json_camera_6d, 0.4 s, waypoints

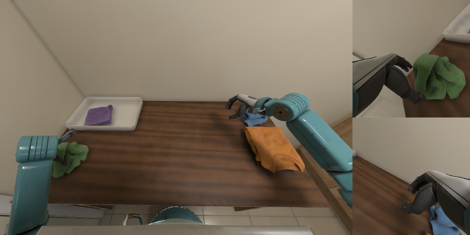R 254 -27 557, -34 49 80, 0 -85 52, 41, tips 15 19 124, 21 75 125, 4 75 125. L -494 173 466, -15 64 75, 98 20 3, 83, tips 15 2 124, 21 -96 125, 4 -96 125. Base. Head 0 49. Camera 1352, 0 -66 -75
{"right": {"position": [0.254, -0.027, 0.557], "rotation": [-0.939, -0.176, -0.294, -0.004, -0.853, 0.522], "gripper": 0.041, "thumb": [0.015, 0.019, 0.124], "index": [0.021, 0.075, 0.125], "middle": [0.004, 0.075, 0.125]}, "left": {"position": [-0.494, 0.173, 0.466], "rotation": [0.133, -0.743, 0.657, 0.980, 0.198, 0.026], "gripper": 0.083, "thumb": [0.015, 0.002, 0.124], "index": [0.021, -0.096, 0.125], "middle": [0.004, -0.096, 0.125]}, "base": [0.000, 0.000, 0.000], "head": [-0.001, 0.850]}

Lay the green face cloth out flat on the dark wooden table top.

{"right": {"position": [0.254, -0.028, 0.557], "rotation": [-0.939, -0.176, -0.294, -0.004, -0.853, 0.522], "gripper": 0.041, "thumb": [0.015, 0.018, 0.124], "index": [0.021, 0.075, 0.125], "middle": [0.004, 0.075, 0.125]}, "left": {"position": [-0.494, 0.205, 0.500], "rotation": [0.085, -0.748, 0.659, 0.985, 0.161, 0.056], "gripper": 0.083, "thumb": [0.015, 0.001, 0.124], "index": [0.021, -0.096, 0.125], "middle": [0.004, -0.096, 0.125]}, "base": [0.000, 0.000, 0.000], "head": [0.001, 0.850]}
